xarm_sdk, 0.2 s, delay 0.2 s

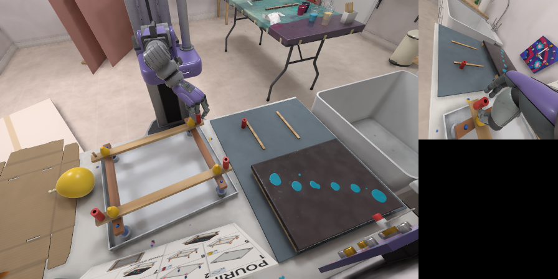R 605 47 143, 1 2 -100, 71 70 2, 38, tips 15 22 122, 24 76 123, 6 74 123, -8 29 71, -17 30 63. Base. Camera 1147 -75 639, -62 19 -76, 32 95 -3
arm.set_servo_cartesian([605.0, 47.0, 143.5, 179.0, -0.4, 134.8])
arm.set_gripper_position(345)
arm.move_thumb(14.5, 22.5, 121.8)
arm.move_index(23.5, 76.4, 122.8)
arm.move_middle(5.8, 74.3, 122.9)
arm.move_ring(-8.5, 29.5, 71.3)
arm.move_little(-17.2, 30.4, 62.6)
base.move(0.0, 0.0, 0.0)

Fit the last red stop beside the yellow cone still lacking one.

arm.set_servo_cartesian([608.9, 88.6, 172.0, 179.1, -0.4, 128.8])
arm.set_gripper_position(380)
arm.move_thumb(15.4, 19.2, 122.1)
arm.move_index(23.6, 76.1, 123.1)
arm.move_middle(5.7, 75.6, 123.2)
arm.move_ring(-8.4, 31.2, 76.2)
arm.move_little(-17.1, 31.4, 66.6)
base.move(0.1, 0.2, 0.0)
